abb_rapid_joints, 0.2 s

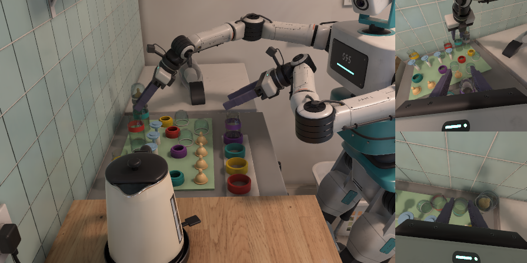R joints 98 27 -103 58 -107 57 47, 765 -259 123, 63 -9 -77, -15 -99 0, 43. L joints 82 7 -85 119 -154 89 82, 469 -122 161, 77 -38 -51, -44 -90 0, 58. Torso joints 326. Base. Camera 738 1024 679, -12 -87 -47, -99 16 -4
T_ROB_R: MoveAbsJ [98.3,27.2,-102.6,57.9,-107.0,56.7,47.4], vmax, fine, tool0;
T_ROB_R: g_MoveTo 43.3;
T_ROB_L: MoveAbsJ [82.2,7.5,-85.5,118.9,-154.1,89.0,81.7], vmax, fine, tool0;
T_ROB_L: g_MoveTo 58.3;
Set_torso [326.3];
Set_base [0.0,0.0,0.0];

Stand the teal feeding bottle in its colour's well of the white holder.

T_ROB_R: MoveAbsJ [101.1,26.8,-101.3,56.8,-104.9,59.8,44.9], vmax, fine, tool0;
T_ROB_R: g_MoveTo 36.5;
T_ROB_L: MoveAbsJ [83.7,11.4,-83.1,115.1,-151.1,84.2,77.6], vmax, fine, tool0;
Set_torso [325.4];
